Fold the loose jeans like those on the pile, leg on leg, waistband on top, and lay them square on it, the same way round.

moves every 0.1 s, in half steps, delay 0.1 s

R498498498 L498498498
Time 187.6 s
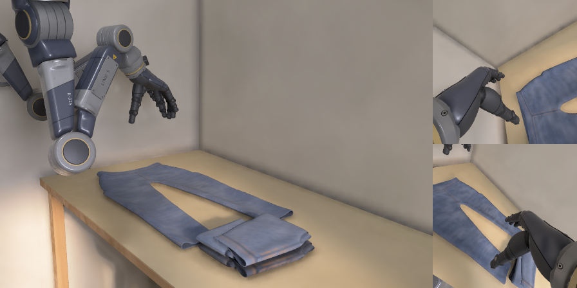C515 R454566570500600500569500573096t515488623i521606624m504606625r487607622l472604602e418577508 L441576664500600500431500427096t515512623i521394624m504394625r487393622l472396602e361568623

B500496497
B499485490
B497471482
B495459474
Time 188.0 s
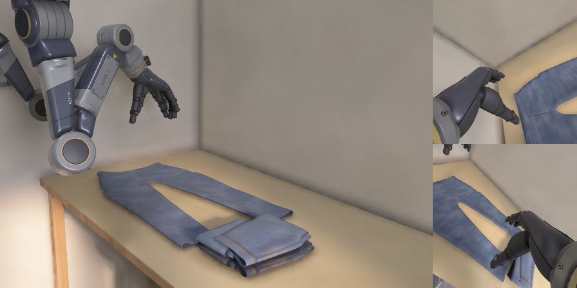C515 R459566560500600499571500570096t515488623i521606624m504606625r487607622l472604602e421577501 L450577655501600499429500430096t515512623i521394624m504394625r487393622l472396602e368568618

R507504486 L507498486 B494451469
B494448467
B495451468
B496458473
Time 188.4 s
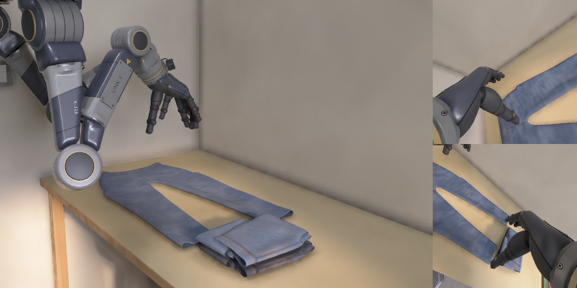C515 R475567529499600500578500562096t515488623i521606624m504606625r487607622l472604602e429577477 L476576624500600501422500438096t515512623i521394624m504394625r487393622l472396602e388568598

B497469480
B498483489
hold
hold
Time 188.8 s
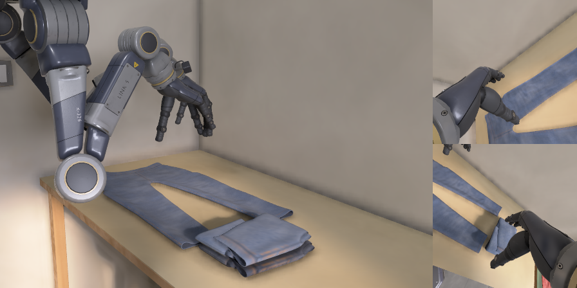C515 R478567521499600500580500560096t515488623i521606624m504606625r487607622l472604602e432577467 L482576616500600501420500440096t515512623i521394624m504394625r487393622l472396602e396568590

hold
hold
hold
hold
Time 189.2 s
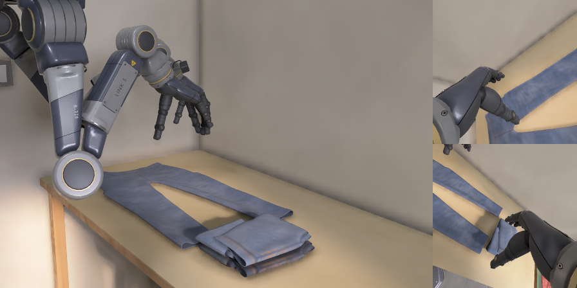C515 R478567523500600500580500560096t515488623i521606624m504606625r487607622l472604602e432577468 L481577618500600500420500440096t515512623i521394624m504394625r487393622l472396602e395568590

hold
hold
hold
R511502514t500507501i500493501m500492500r500493500l500495503 L491500514t500493501i500507501m500508500r500508500l500505503
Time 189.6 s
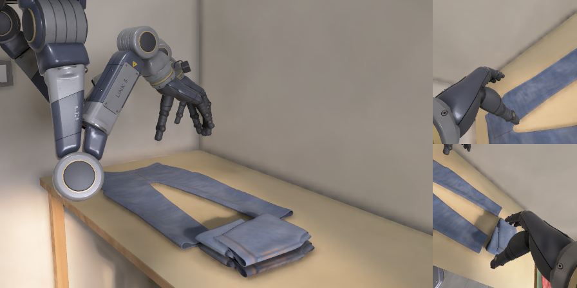C515 R478567523500600500580500560096t515488623i521605624m504606625r487606622l472604602e432577467 L481576617500600500420500440096t515512623i521395624m504394625r487393622l472396602e396568590

R528504525t500512501i500488501m500488500r500488500l500491505 L485502528t500489501i500512501m500512500r500512500l500509505
R535508531t500512501i500487501m500488500r500488500l501491504 L481506537t500488501i500513501m500512500r500512500l501509504
R538510535t500512500i500489500m500488500r500488500l501490504 L480508539t500488500i500511500m500512500r500512500l501510504
R541512539t500503500i500499500m500499500r500494500l500495502 L476510544t500496500i500501500m500501500r500506500l500505502
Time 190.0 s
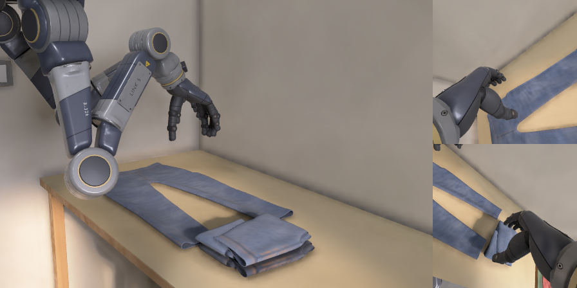C515 R485568529499600500580501560074t515502624i521590626m504592625r488592622l473593607e441574467 L478578624500600500420500440074t515498625i521410626m504408625r488408622l473407607e393569592

R543514540t500515500i500493500m500496500r500494500l500495502 L475512546t500485500i500507500m500504500r500506500l500505502
R546516544t500505500i500496500m500495500r500496500l500496501e544484505 L475514546t500495500i500504500m500505500r500504500l500504501
R548520545i500497500m500495500e542482508 L474516550t500498500i500503500m500505500r500503500
R551526547t500504500i500498500e537486513 L474520550t500496500i500502500
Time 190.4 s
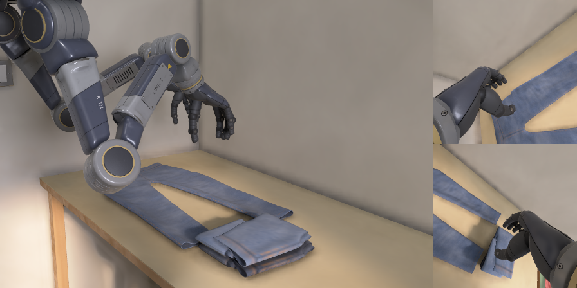C515 R498573540499600500580501560061t515510624i521585626m504586625r488586622l473587609e451570468 L472582637500600500420500440061t515490625i521415626m504414625r488414622l473413609e390570594

R553528546t500498500i500499500m500499500e534488515 L474524550t500502500i500501500m500501500
R551532547t500498500e532488518 L474526550t500502500
R551536547m500499500 L474528550
R551538547 L474532550
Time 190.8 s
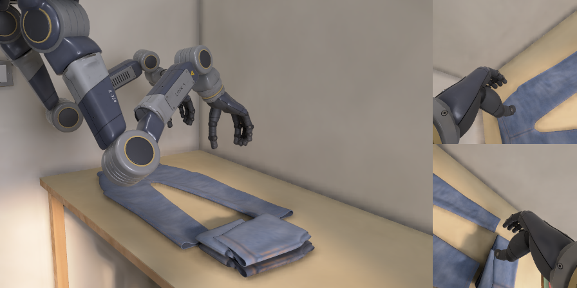C515 R510581551499600500580501560061t515509625i521584626m504585625r488585622l472587609e458567472 L467588648500600500420500440061t515491625i521416626m504415625r488414622l472413609e386571596

R548540545 L475534548
R546544544 L477534546
R545544542 L478534541
R543546538 L480536539
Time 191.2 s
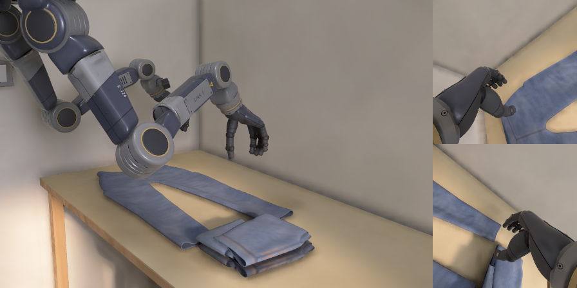C515 R519590559499600500580501560061t515509625i521584626m504585625r488585622l472587609e464565478 L463595657500600500420500440061t515491625i521416626m504415625r488414622l472413609e384572598

R540546537e523486524 L481536537
R538548533 L483538534
R535548531 L484542530
R528552529 L485544526
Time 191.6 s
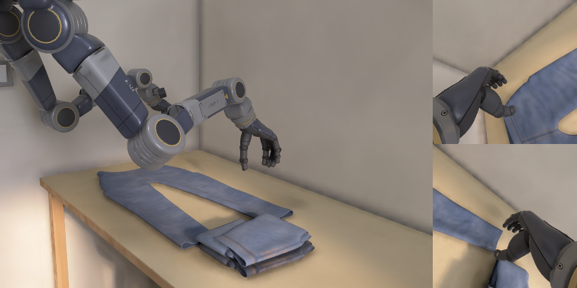C515 R529602568499600500580501560061t515509625i521584626m504585625r488585622l472587609e469562484 L459605665500600500420500440061t515491625i521416626m504415625r488414622l472413609e382572599

R526554525 L486544523
R525554521 L488544521
R521552520 L490544519
R518550517 L491542516
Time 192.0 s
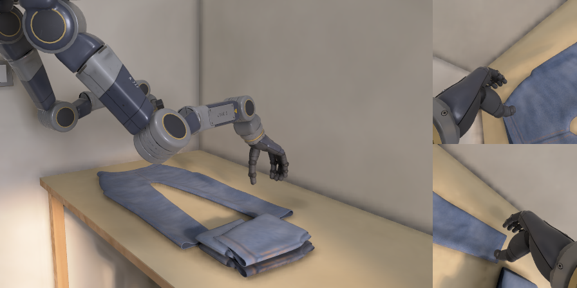C515 R534613573499600500580501560061t515509625i521584626m504585625r488585622l472587609e470561491 L457614670500600500420500440061t515491625i521416626m504415625r488414622l472413609e381572600

R515546515 L493538514
R513540514 L492532512
R510532510 L494528509
R505518503 L497516505
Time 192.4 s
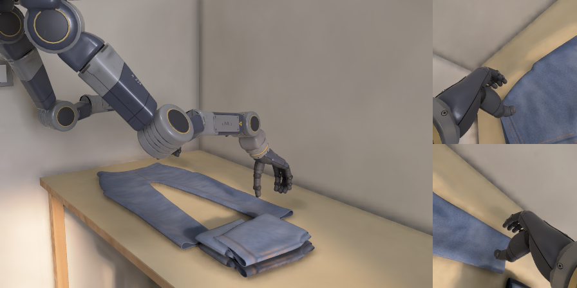C515 R537622576499600500580501560061t515509625i521584626m504585625r488585622l472587609e471560497 L456622673500600500420500440061t515491625i521416626m504415625r488414622l472413609e381572601

R500506498500500498500
hold
hold
hold
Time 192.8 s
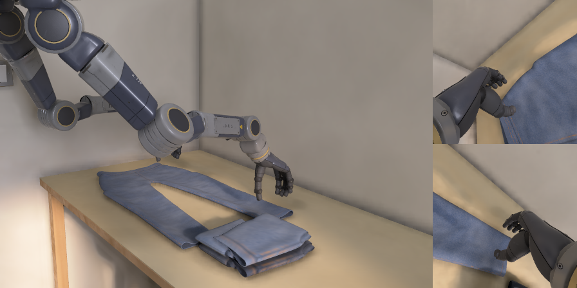C515 R538623576500600500580500560061t515509625i521584626m504585625r488585622l472587609e471560497 L456623673500600500420500440061t515491625i521416626m504415625r488414622l472413609e381572601

R498498500 L498498498
R498502500t500505500i500496500m500495500r500495500l500496500 L500502498t500496500i500504500m500505500r500505500l500504500
R500506500 L502508500
R500512500i500496500m500495500r500495500l500496500 L504512501t500496500i500504500m500505500r500505500l500504500
R502516500t500501500i500499500m500499500r500497500l500497500e506492509 L505516503500500498500t500496500i500504500m500504500r500504500l500503500
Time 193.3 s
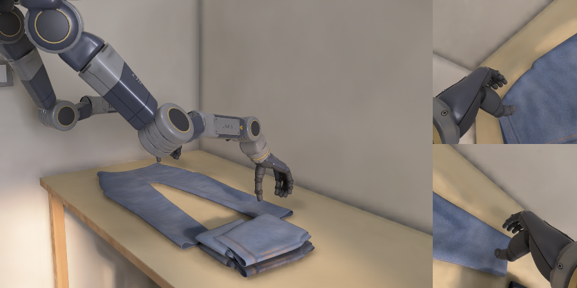C515 R538624577500600500580500560053t515513625i521581626m504581625r488581622l473583609e471560498 L456624673500600500420500440054t515488625i521419626m504419625r488419622l473417609e381572602

R502520500t500507499i500496499m500498499 L504520501t500498500i500502500m500501500
R502520500t500502500i500498500m500498500 L505520503t500489499i500506499m500503499r500501500
R502516500502500500500t500506500i500496500m500497500 L506518501t500498500i500502500m500501500
R502512500t500498500i500500501m500499500 L504514501t500501500i500499500
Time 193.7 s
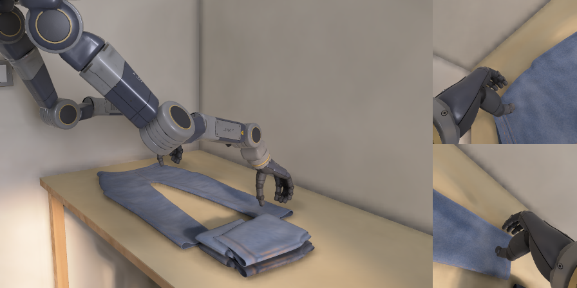C515 R539629577500600500580500560045t515518624i521577626m504578625r488579622l473581610e471559500 L458630674500600500420500440041t515480624i521425625m504423625r488422622l472419609e382571603

R500510500t500498500i500501500 L502508502
Ri500501500
L498500498
hold
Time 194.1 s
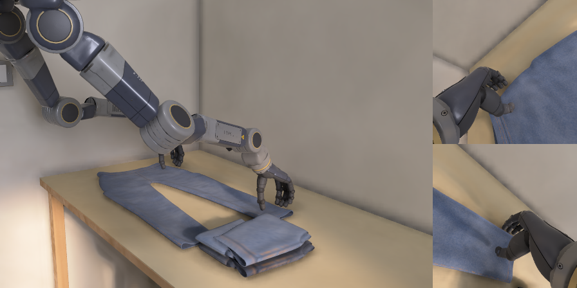C515 R539631577500600500580500560047t515516624i521578626m504578625r488579622l472581610e471559501 L458631674501600500420500440047t515484624i521422625m504422625r488422622l472419610e383570604

hold
hold
hold
R495496497 L497496496
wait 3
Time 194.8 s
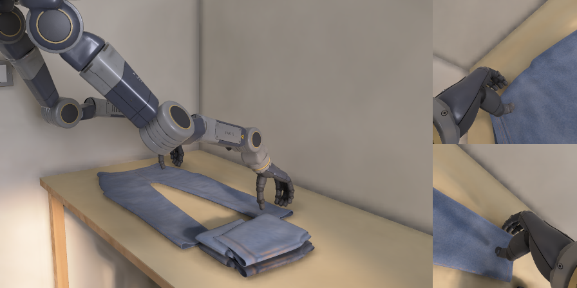C515 R539631577500600500580500560047t515516624i521578626m504578625r488579622l473581610e471559500 L458631674501600500420500440047t515484624i521422625m504422625r488422622l472419609e383570603

R498500498
R498500498 L500500500
R498502498 L500502500
R498502498 L498504498
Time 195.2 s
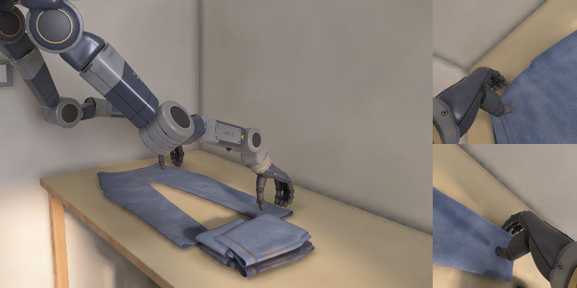C515 R539631577500600500580500560047t515516624i521578626m504578625r488579622l473581610e471559501 L458631674501600500420500440047t515484624i521422625m504422625r488422622l472419609e383570604

R498500498 L498506498
R498500498 L498506498
R498504498 L498502498
R498504498 L498502498
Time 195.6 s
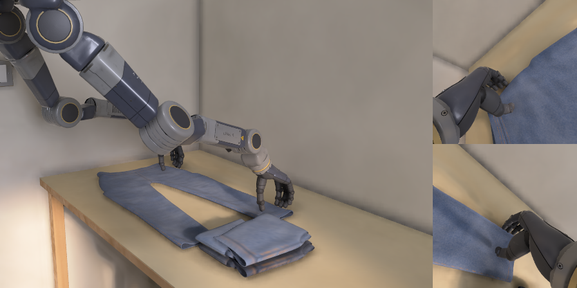C515 R539632577500600500580500560047t515516624i521578626m504578625r488579622l473581610e471559501 L458632674501600500420500440047t515484624i521422625m504422625r488422622l472419609e383570604

R498504498
R498504498 L498500498
R498504498 L498502498
R498504498
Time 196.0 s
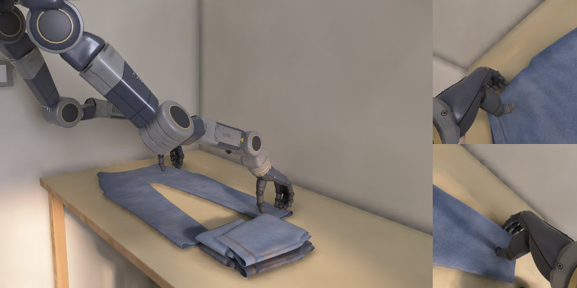C515 R539633577500600500580500560047t515516624i521578626m504578625r488579622l472581610e471559502 L458633674501600500420500440047t515484624i521422625m504422625r488422622l472419609e383570604

R498504498 L498502498
R498504498
hold
hold
L500504498
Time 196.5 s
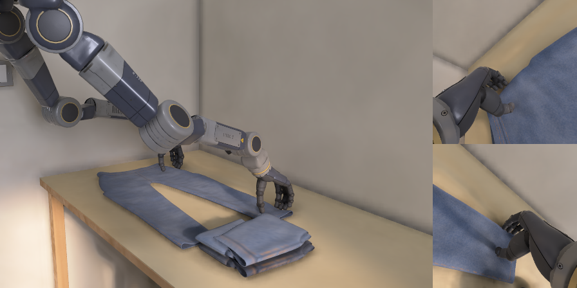C515 R539633577500600500580500560047t515515624i521578626m504578625r488579622l473581610e471559502 L458633674501600500420500440046t515484624i521422625m504422625r488422622l472419609e383570604

R498506498
L498506498
Rt500501500
hold
L498508498
Rt501501501 Lt499500500
hold
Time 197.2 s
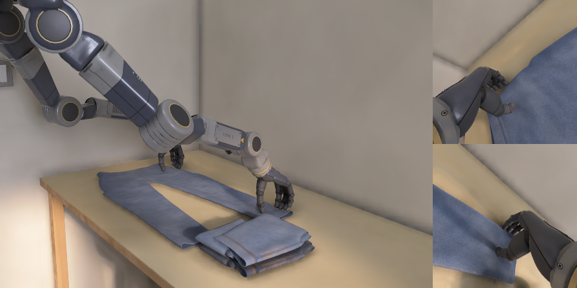C515 R539633577500600500580500560048t515515625i521578626m504578625r488579622l473581610e471559503 L458633674500600500420500440047t515485624i521422625m504422625r488422622l472419610e384569604

R498508498
Rt501502500 L497506496
R495508497
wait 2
L498508498
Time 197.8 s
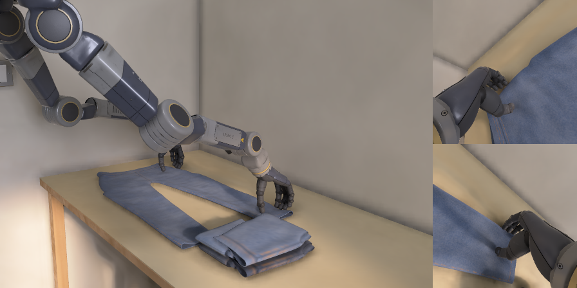C515 R539633577500600500580500560047t515516625i521578626m504578625r488579622l473581610e471559503 L458633674500600500420500440047t515484624i521422625m504422625r488422622l472419609e384570604

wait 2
R498506498t501505500i500495500m500496501r500496500l500497500 Lt500496500i500504500m500504500r500504500l500503500
Rt500505500i500494500r500495500l500496500 L498506498t500495500i500505500m500505500r500505500l500504500
Rt500505500i500494500m500495500r500495500 Li500505500m500505500r500505500
Rt500506500i500494500m500494500r500495500l500496500 Li500505500m500505500r500505500l500504500
Ri500494500m500494500r500495500l500496500 L498504498t500495500i500505500m500505500r500505500l500504500
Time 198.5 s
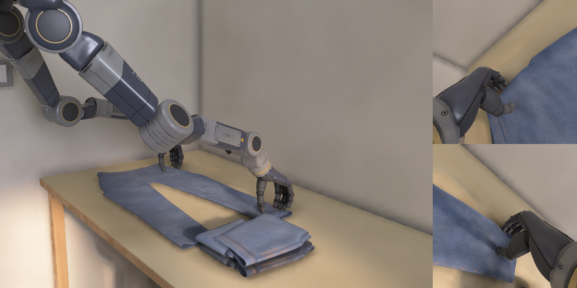C515 R539633577500600500580500560040t515518625i521571626m504573626r488574622l472577609e471559503 L458633674500600500420500440041t515483624i521427626m504428625r488427622l472423609e384570604

Rt500506500i500494500m500494500r500495500l500496500 Li500506500m500505500r500505500l500504500
Rt500507500i500493500m500494500r500495500l500496500 Lt501500500i500506500m500505500r500505500l500504500
Rt500508499i500493499m500494499r500495500l500496500 Li500506500m500505500r500505500l500504500
Rt500508499i500493499m500494499r500495500l500495500 Li500506500m500505500r500505500l500505500
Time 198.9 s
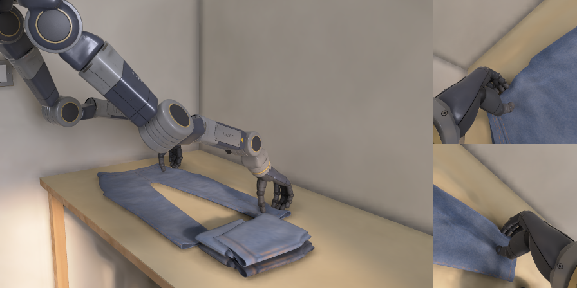C515 R539633577500600500580500560029t515520625i521563626m504565626r488567622l472571610e471559503 L458633674500600500420500440033t515483624i521434626m504434625r488433622l472429610e383570604

Rt500508500i500494500m500495500r500494500l500495500 Li500506500m500505500r500505500l500505500
Rt500506500m500496500r500494500l500494500 Lt500499500i500506500m500505500r500505500l500506500
Rt500507499i500495500m500495500r500494500l500494500 Li500507500m500505500r500505500l500506500
Rt500502499i500494500m500495500r500494500l500494500 Li500507500m500506500r500505500l500506500
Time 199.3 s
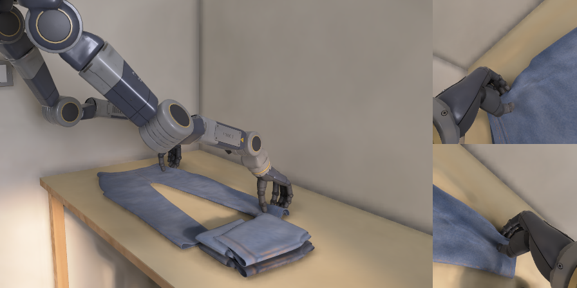C515 R539633577500600500580500560016t515526625i521556626m504558625r488559622l472563610e471559503 L458633674500600500420500440026t515483624i521442626m504441626r488441622l472436610e383570604

Ri500494499m500495500r500494500l500494500 L500506498i500508499m500506500r500505500l500506500
Ri500493499m500495500r500494500l500494500 Li500508499m500506500r500505500l500506500
Ri500494499m500495500r500494500l501494500 Lt500499500i500507498m500506499r500505500l501506500
Rm500495500r500494499l501494500 Lm500506500r500506500l501506500
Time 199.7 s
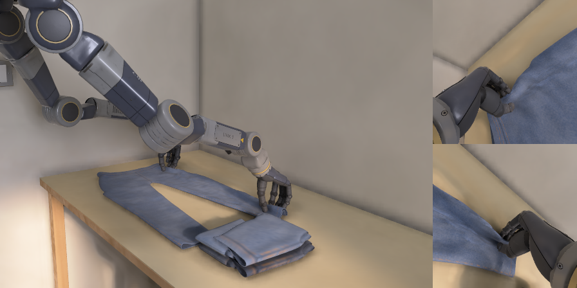C515 R539633577500600500580500560009t515526624i521549625m504551625r488552622l472556610e471559503 L458633674500600500420500440019t515484624i521451625m504449626r488447622l472444610e384570604

Rm500495500r500495499l500494500 Lt500489499m500502499r500506500l500507500
Rt501516497i499494498m500497499l500495499 Lt502475495i499508497m500504497
R497508496t503529491i498488494m500495496 L498504498t503462489i498515493m500507495
Rt504538484i498483491m501492495 Lt503464487i498517492m501509496
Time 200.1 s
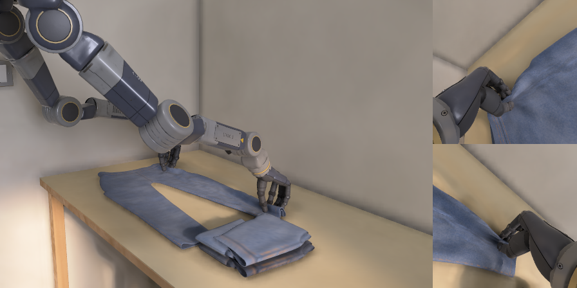C515 R539633577500600500580500560002t515530624i521546624m504547625r488547621l472550609e471559503 L458633674500600500420500440003t516472623i521454624m504453624r488453622l472451610e383570604

Lt504470488m501509497
Rt504534485 L498504500t504470488i498518491
Lt504468487
L498506498
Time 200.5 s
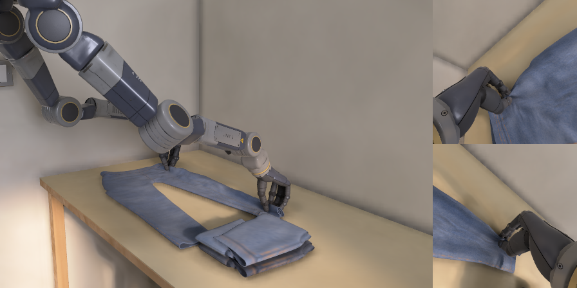C515 R539633577500600501580500560000t516533624i521548625m507547625r488547621l472549609e471559503 L458633674501600500420501440000t515469623i520455624m507455625r488453622l472451610e383570604

Rm498491495 Lt504467486
Lm498508495
hold
Rt504534484
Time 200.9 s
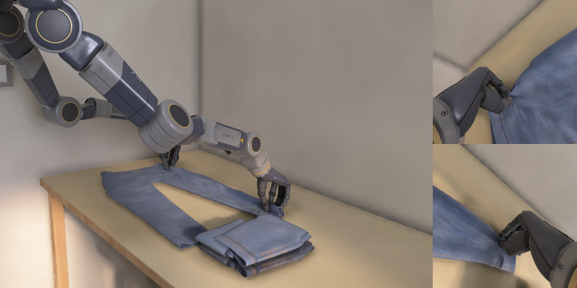C515 R539633577500600501580500560000t515534624i521548625m504546624r488547621l472549609e471559503 L458633674501600500420501440000t515468623i520454624m504455624r488453622l472451610e383570604

hold
Rm502491496
hold
L498504498
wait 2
L498506500
hold
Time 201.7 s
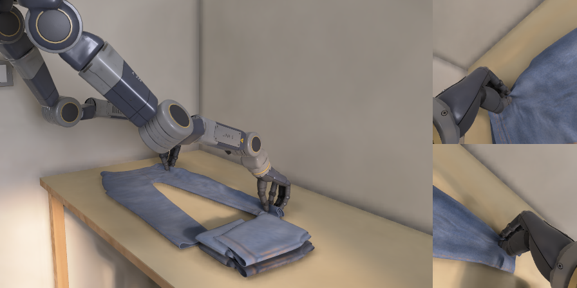C515 R539633577500600501580499560000t515534624i521548625m503545625r488547621l472549609e471559503 L458633674501600500420501440000t515468623i520454624m503455624r488453622l472451610e383570604

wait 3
R499510496
hold
R497508496
hold
hold
R497500496 L498498498
R497492495498500500500 L496490499
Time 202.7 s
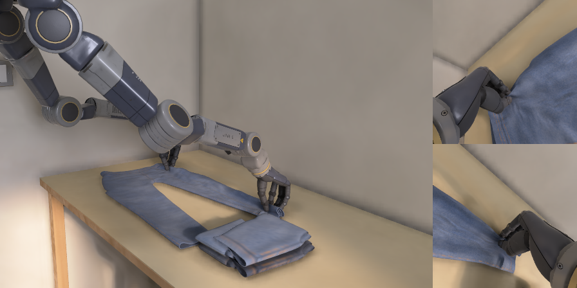C515 R539633577500600501580500560000t515534624i521548625m503545625r488547621l472549609e471559502 L458633674501600500420500440000t515468623i521454624m503455624r488453622l472451610e383570604

R497482495 L495480497500500502500
R494474493t504534484 L493472495
R492470491 L493470495
R490468490 L491470496
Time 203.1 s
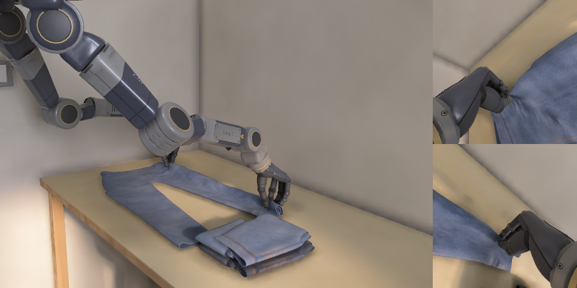C515 R538629576500600500580500560000t515534624i521548625m503545625r488547621l472549609e471560499 L457628673500600500420500440000t515468623i521453624m503455624r488453622l472451610e382571602

R488468490 L491470494
R488470490 L488470492
R485470489 L488470490
R481472486 L486472491
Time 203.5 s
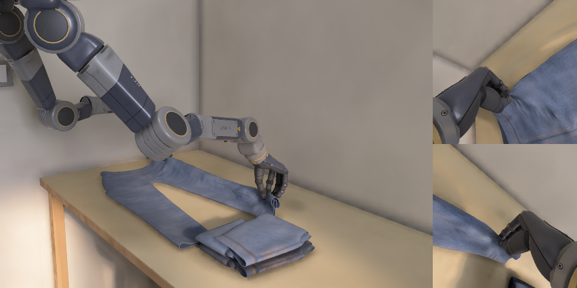C515 R535622574500600500580500560000t515534624i521548625m503545625r488547621l472549609e469562494 L455622672500600500420500440000t515468623i521453624m503455624r488453622l472451610e380573601

R481476486 L483476489
R483478485 L483478489
R483482487 L486480491
R486486491 L488486492
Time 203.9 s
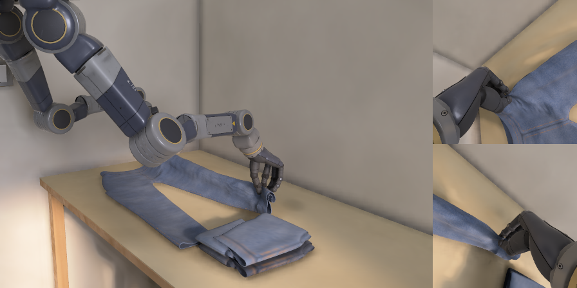C515 R532618571500600500580500560000t515534624i521548625m503545625r488547621l472549609e467564490 L452617669500600500420500440000t515468623i521453624m503455624r488453622l472451610e378574598

R491492494 L493492495
hold
L498498498
hold
hold
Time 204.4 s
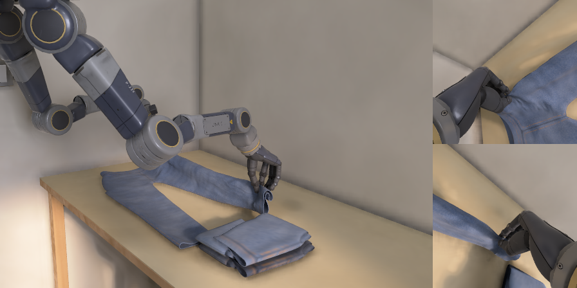C515 R531617571500600500580500560000t515534624i521548625m503545625r488547621l472549609e466565489 L452616669500600500420500440000t515468623i521453624m503455624r488453622l472451610e377575598

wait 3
Re498502509
Re485512517
Re477518525
Re475518528
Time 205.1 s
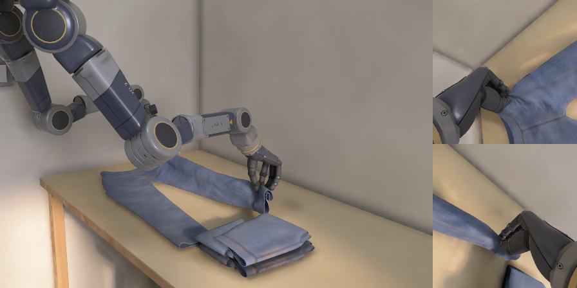C515 R531617571500600500580500560000t515534624i521548625m503545625r488547621l472549609e463567492 L452616669500600500420500440000t515468623i521453624m503455624r488453622l472451610e377574598

Re476516530
Re476514530
R500498498e477512529
Re479510529
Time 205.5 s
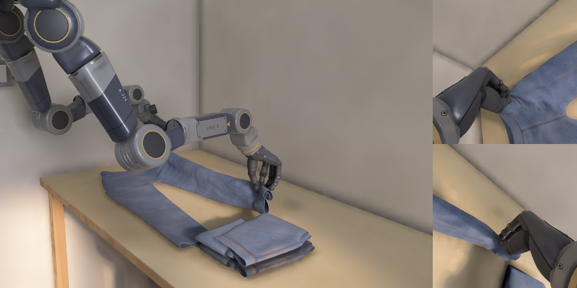C515 R531617571500600500580500560000t515534624i521548625m503545625r488547621l472549609e457571497 L452616669500600500420500440000t515468623i521453624m503455624r488453622l472451610e377574598

Re481508528
Re481506528
Re482506530
R498498498e483506526
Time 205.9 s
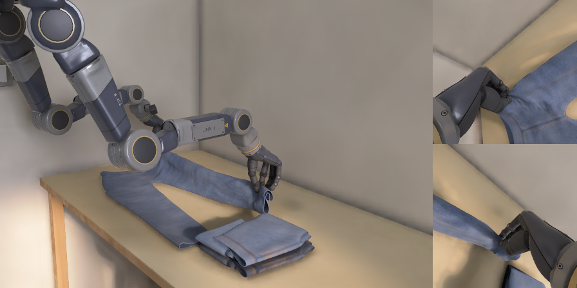C515 R531617571500600500580500560000t515534624i521548625m503545625r488547621l472549609e452573503 L452616669500600500420500440000t515467623i521453624m503455624r488453622l472451610e377574598

R491494494e482508512 L493494495502500498500
R483488487502500498500e481510496 L488490492503500495500
R478486484503500495500 L483488489503500495500
R476486483505500495500 L483486487503500495500
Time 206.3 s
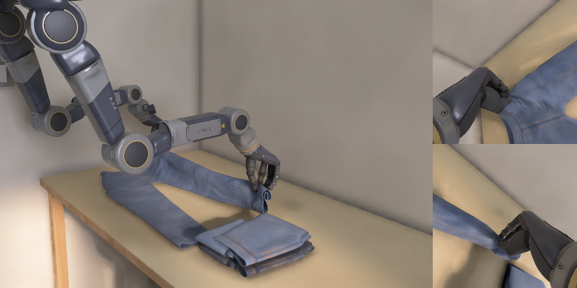C515 R528615569502600501580498560000t515534624i521548625m503545625r488547621l472549609e447575503 L450615667502600502420503440000t515467623i521453625m503455624r488453622l472451610e375576595

R476486481505500495500 L481488488503500495500
R473486479505500493500 L481490486505500493500
R471486477505500493500 L479490486505500493500
R468488476505500493500 L476490485505500493500
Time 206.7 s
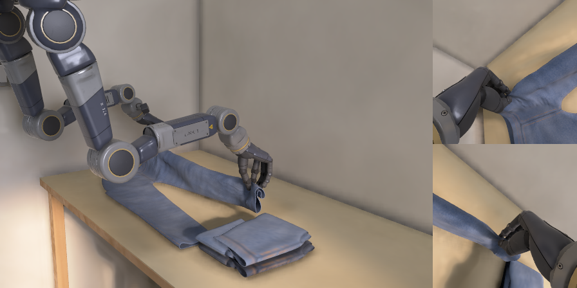C515 R523613565506600504580493560000t515534624i521548625m503545625r488547621l472549609e439579499 L447613665506600504420508440000t515467623i521453625m503455624r488453622l472451610e370579591

R466492474507500492500 L476492483507500492500
R464496473507500492500 L473494479506500491500
R463498471506500491500 L473496479506500491500
R461498471508500490500 L471498479508500490500
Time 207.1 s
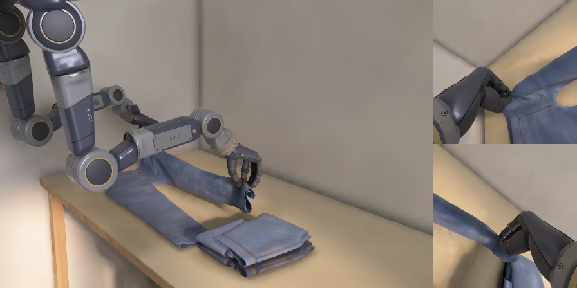C515 R516611560512599509579485559000t515534624i521548625m503545625r488547621l472549609e427581493 L441611661513599509421515440000t515467623i521453625m503455624r488453622l472451610e364581583

R459500472508500490500 L471498477508500488500
R459500470508498488500 L468498476508500488500
R459500468508500488500 L466498476510500488500
R459500468510500488500 L466498476510500488500
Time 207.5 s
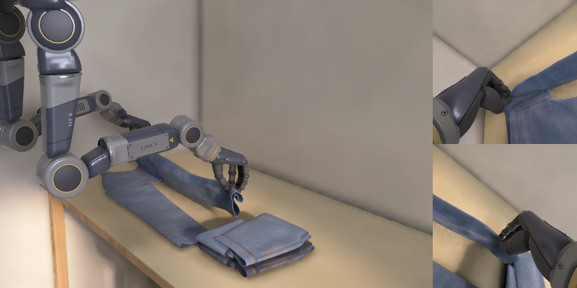C515 R508611553520597515577475559000t515534624i521548625m503545625r488547621l472549609e412581487 L435611656521597515423526442000t515467623i521453625m503455624r488453622l472451610e355582574

R459504470510500488500 L468502476510500488500
R459508470510500488500 L468506476509502486500
R459512472511500485500 L466510476509502486500
R459516472511500485500 L466512476509500486500
